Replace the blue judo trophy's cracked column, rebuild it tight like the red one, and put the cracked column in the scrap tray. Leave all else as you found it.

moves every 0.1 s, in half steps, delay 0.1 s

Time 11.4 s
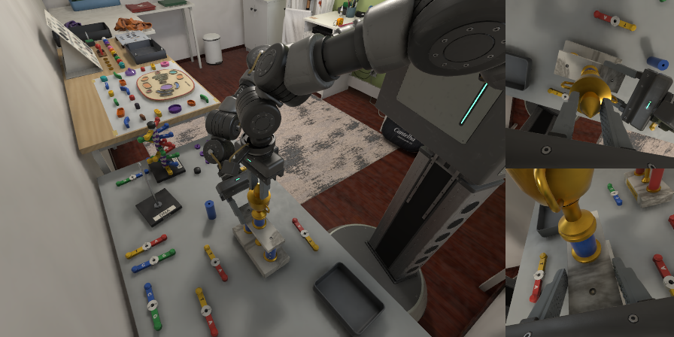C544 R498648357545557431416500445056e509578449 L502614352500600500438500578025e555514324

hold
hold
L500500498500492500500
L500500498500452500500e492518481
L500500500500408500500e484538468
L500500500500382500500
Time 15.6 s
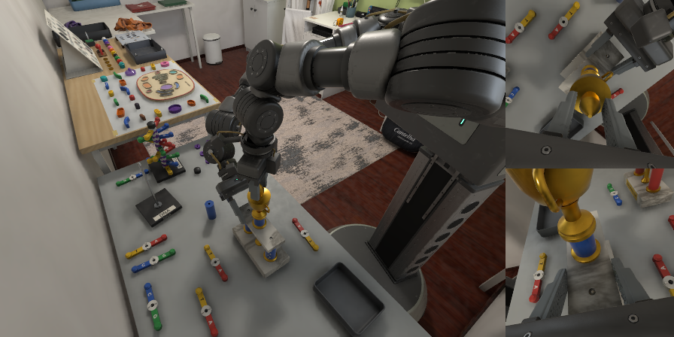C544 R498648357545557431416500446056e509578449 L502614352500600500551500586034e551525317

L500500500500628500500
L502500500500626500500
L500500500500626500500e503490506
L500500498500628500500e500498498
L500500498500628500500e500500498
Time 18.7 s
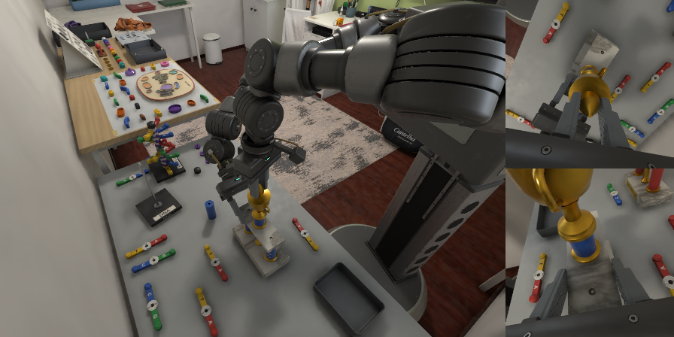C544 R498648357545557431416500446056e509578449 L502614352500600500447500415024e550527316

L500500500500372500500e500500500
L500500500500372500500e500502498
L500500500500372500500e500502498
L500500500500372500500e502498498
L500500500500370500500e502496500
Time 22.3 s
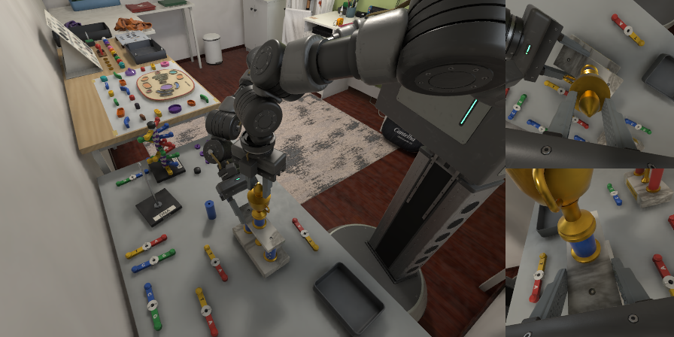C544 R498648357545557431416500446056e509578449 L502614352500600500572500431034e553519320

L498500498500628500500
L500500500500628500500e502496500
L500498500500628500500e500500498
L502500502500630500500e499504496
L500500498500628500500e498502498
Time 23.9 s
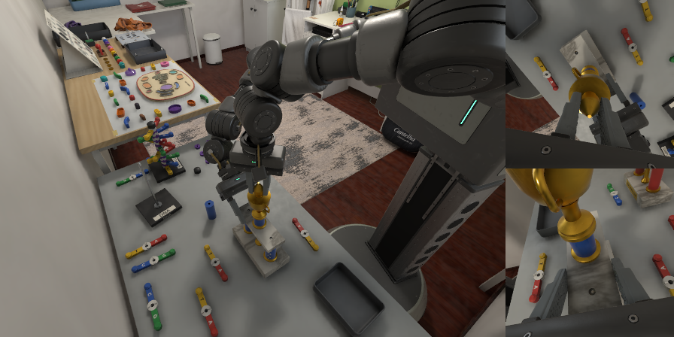C544 R498648357545557431416500446056e509578449 L502614352500600500402500522024e553519320

L500500500500424500500
L500500500500388500500
L500500500500374500500
L500500500500372500500
L500500500500372502500
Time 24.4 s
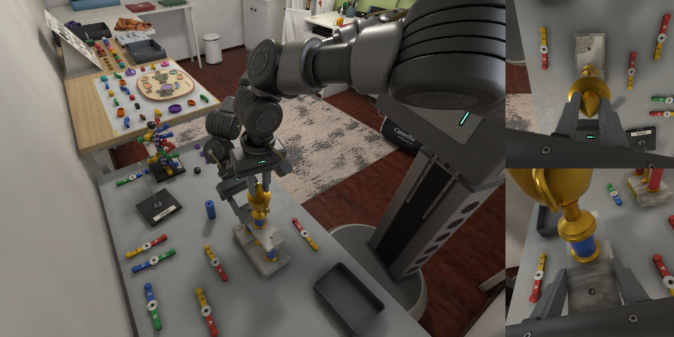C544 R498648357545557431416500446056e509578449 L502614352500600500410500457024e551524318

L500500500500372502500e495516491
L500500500500372500500e498504498
L500500500500372500500e500500500
L500498500500372500500e498504500
L500500500500374500500e500500500
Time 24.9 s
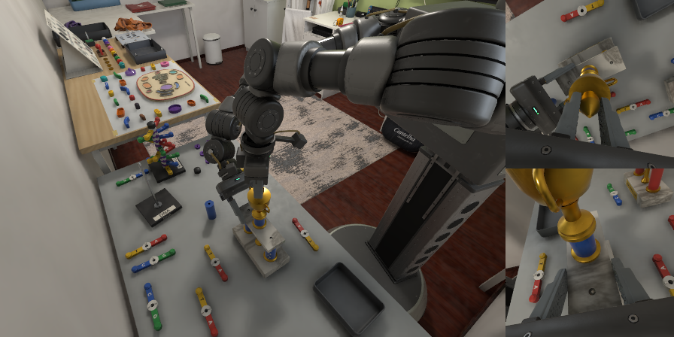C544 R498648357545557431416500446056e509578449 L502614352500600500500500400024e550527316

L500500498500372500500e500498500
L500500498500372500500e500498500
L500500498500370500500e500498500
L500500498500370500500e499498504
L500500498500372500500e500500500
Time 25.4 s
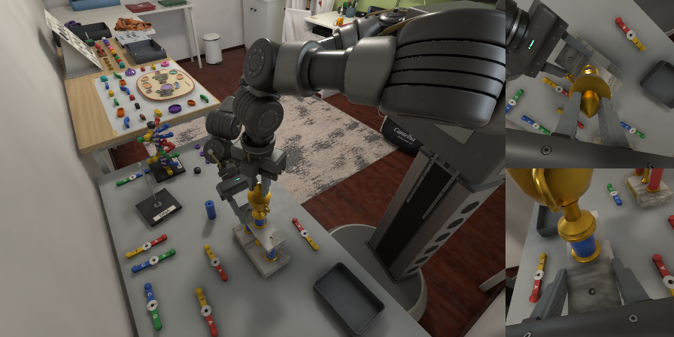C544 R498648357545557431416500446056e509578449 L502614352500600500590500456024e550527316

L500500498500372500500e500502498
L500500498500372500500e500500500
L500500498500370500500e500500500
L500500498500370500500e500498500
L500500498500370500500e500498500
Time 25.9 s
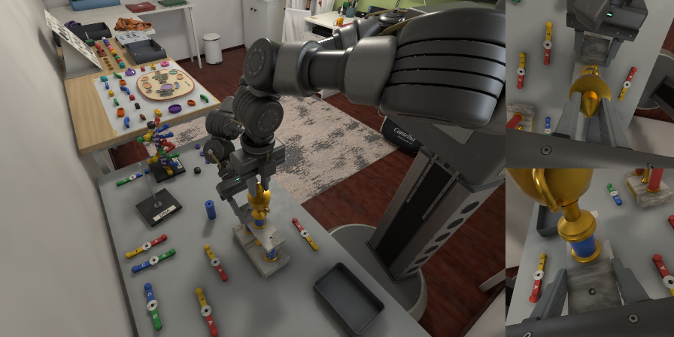C544 R498648357545557431416500446056e509578449 L502613352500600500578500562024e550527316

L500500498500372500500
L500500498500400500500e500500500
L502500498500446500500
hold
hold
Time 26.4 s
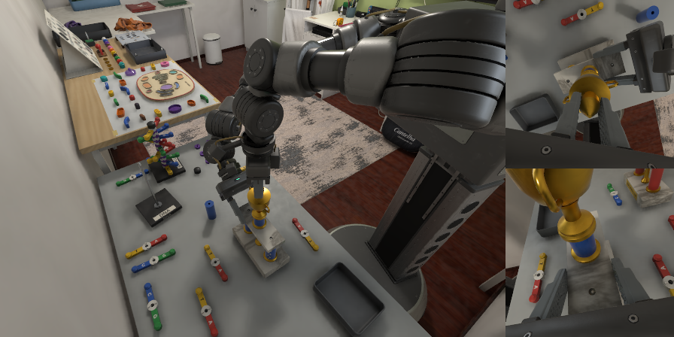C544 R498648357545557431416500446056e509578449 L502613352500600500500500600024e550527316

hold
L502500498500500500510
hold
hold
hold
hold
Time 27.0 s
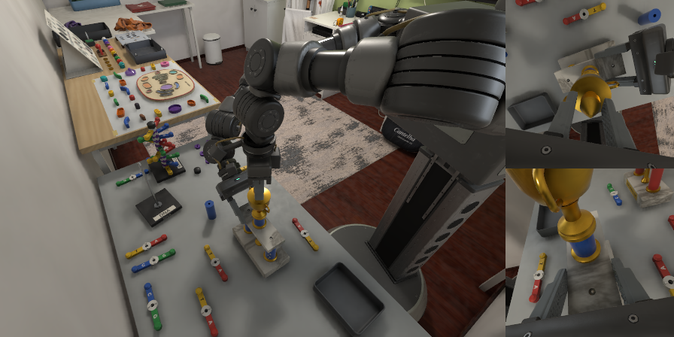C544 R498648357545557431416500446056e509578449 L502613352500600500498500600034e550527315

L500498502
L500498502500526500500
L500500502500572500500
L500500500498606500500
L500500500498620500500e508472517
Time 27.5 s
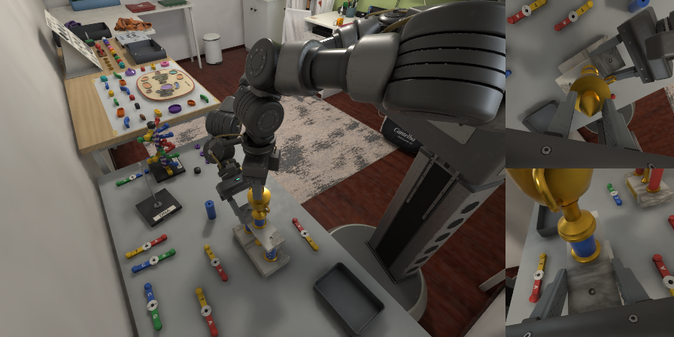C544 R498648357545557431416500446056e509578449 L502614352500600500530500596034e550526316

L500500500500620500500
L500500500500620500500
L500500498500622500500
L500498500500622500500e505486509
L500498500500620500500e502496502
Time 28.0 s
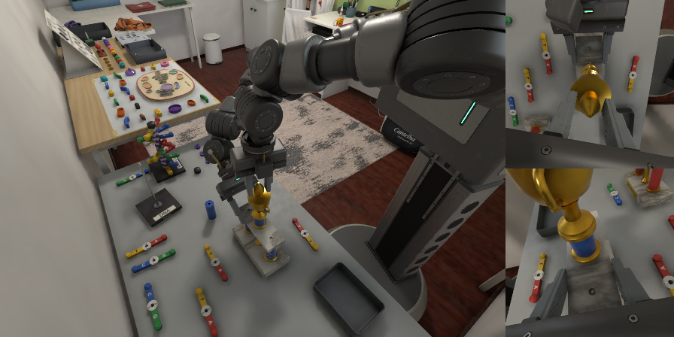C544 R498648357545557431416500446056e509578449 L502613352500600500598500520034e552520320

L500500500500620500500e500500500
L500500498500622500500e500502498
L500500500500622500500e500502500
L500500500500622500500e500500500
L500498500500622500500e500498502
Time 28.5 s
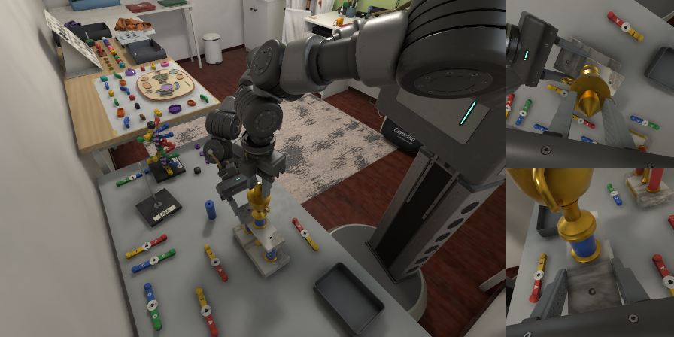C544 R498648357545557431416500446056e509578449 L502613352500600500566500425034e553520320

L500500500500622500500e500498500
L500500500500620500500e500500500
L500500500500620500500e500500500
L500500500500620500500e500502498
L500500500500624500500e500500502
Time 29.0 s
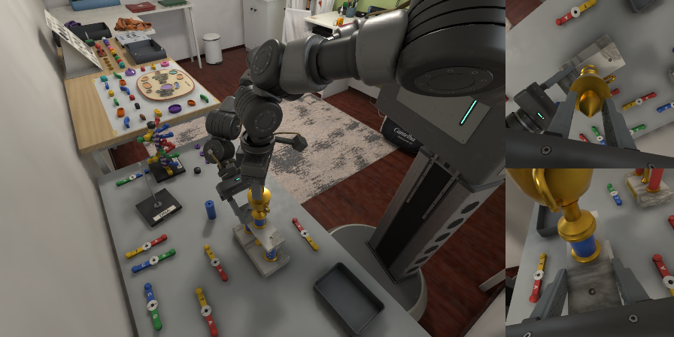C544 R498648357545557431416500446056e509578449 L502613352500600500466500406034e553519320

L500500500500622500500e500500500
L500498500500622500500e500500498
L500500498500620500500e500500498
L500500498500622500500e500498500
L502500500500622500500e500498502
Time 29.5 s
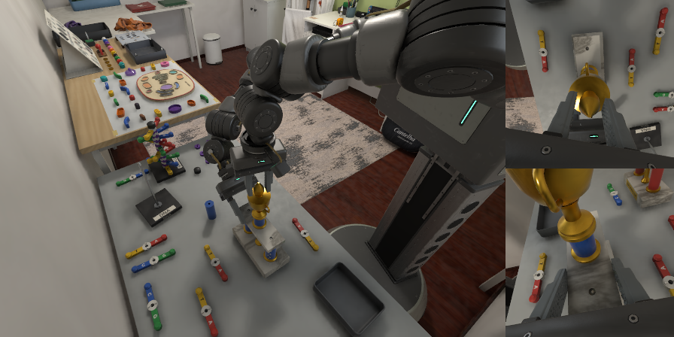C544 R498648357545557431416500446056e509578449 L502613352500600500401500484034e553519320

L500500500500620500500
L500500500500620500500
L500498500500598500500
L502500502500552500500
L500500500500516500500
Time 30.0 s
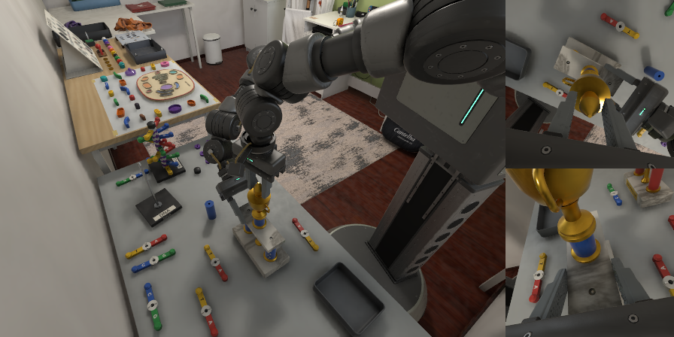C544 R498648357545557431416500446056e509578449 L502613352500600500430500571034e554516322

hold
hold
L502500500500498500476
hold
L500500500
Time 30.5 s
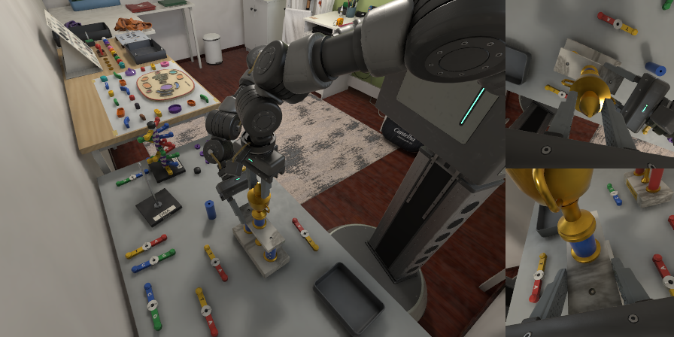C544 R498648357545557431416500446056e509578449 L502613352500600500431500573026e554516323

hold
L500500498500492500500
L500500500500452500500
L500500500500406500500
L500500500500380500500
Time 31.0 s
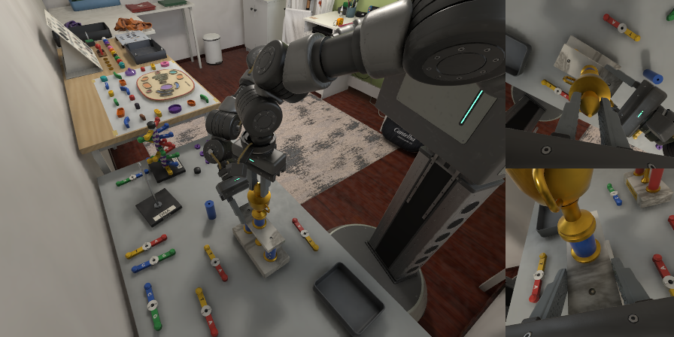C544 R498648357545557431416500446056e509578449 L502613352500600500417500556024e554516322

L500500498500374500500
L500500498500374500500
L500500498500374500500
L500500498500372500500
L500500498500374500500
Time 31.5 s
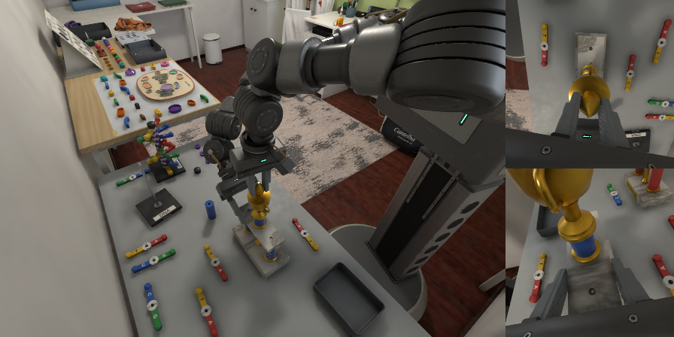C544 R498648357545557431416500446056e509578449 L502613352500600500413500451024e551524318

L500500498500374500500e495518493
L502500500500374500500e501504494
L502500500500374500500e500500498
L502500500500374500500e500500498
L502500500500374500500e500500500
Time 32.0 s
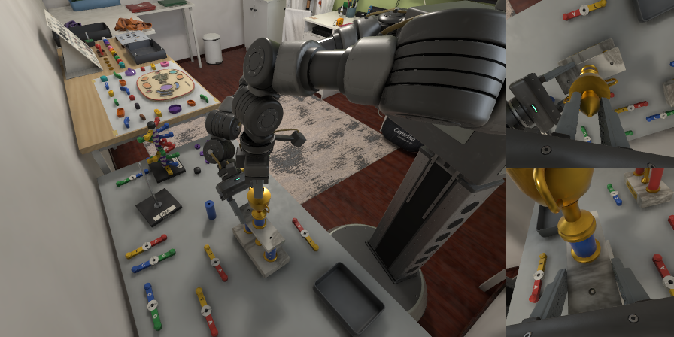C544 R498648357545557431416500446056e509578449 L502613352500600500504500400024e550527316

L502500500500372500500e502496500
L502500500500374500500e500500500
L502500500500374500500e500500500
L502500500500374500500e500498500
L502500500500372500500e500500500
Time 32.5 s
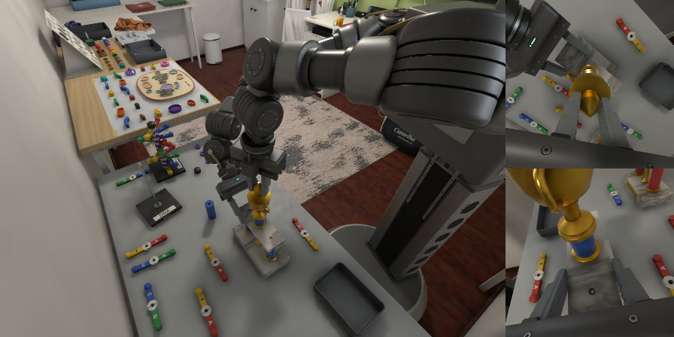C544 R498648357545557431416500446056e509578449 L502613352500600500591500459024e550527316

L500500500500374500500e500502500
L500500500500374500500e500500502
L500500500500374500500e500498502
L500500500500374500500e498502502
L500500500500372500500e500500500
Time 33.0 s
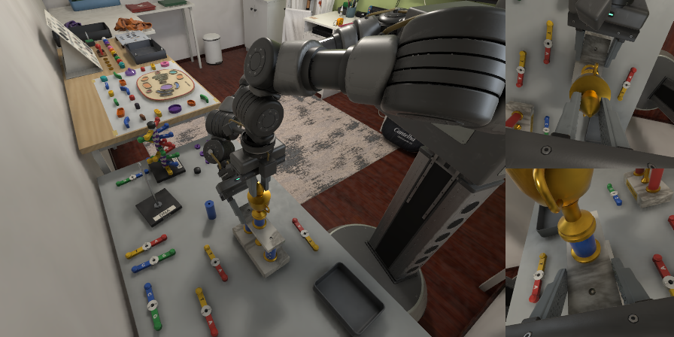C544 R498648357545557431416500446056e509578449 L502613352500600500578500563024e550527316

L500500500500372500500e500500502
L500500500500372500500e498504500
L500500500500382500500
L500500500500424500500
L500500500500468500500
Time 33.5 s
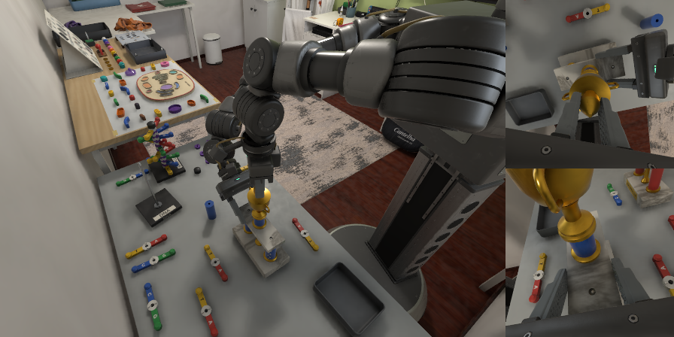C544 R498648357545557431416500446056e509578449 L502613352500600500483500599024e550528315

hold
hold
L500500500500500500510
hold
hold
hold
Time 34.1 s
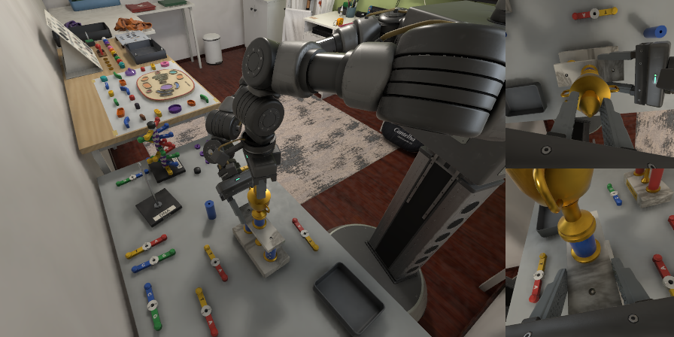C544 R498648357545557431416500446056e509578449 L502613352500600500476500597034e549530315

L500500500500508500500
L500500500500546500500
L500498500500588500500
L500498500500612500500e509470511
L500498500500618500500
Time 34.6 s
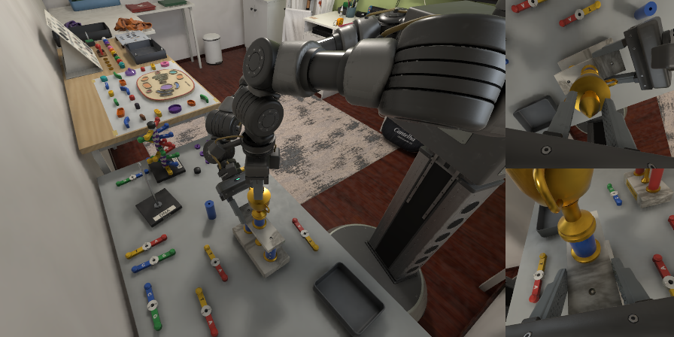C544 R498648357545557431416500446056e509578449 L502613352500600500517500599034e550528315

L500500498500618500500
L500500498500618500500
L500500500500618500500e512470518
L502500500500620500500
L500498500500618500500e505486507
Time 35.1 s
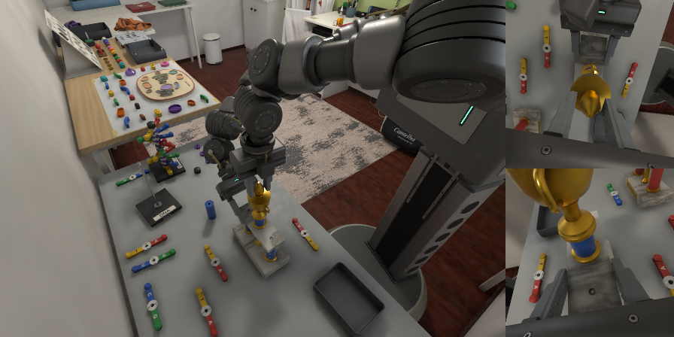C544 R498649357545557431416500445056e509578449 L502613352500600500594500535034e552521319

L500498500500618500500e500498498
L500500500500618500500e498504498
L500500498500620500500e500502498
L500500500500618500500e501502496
L500500500500618500500e500500498
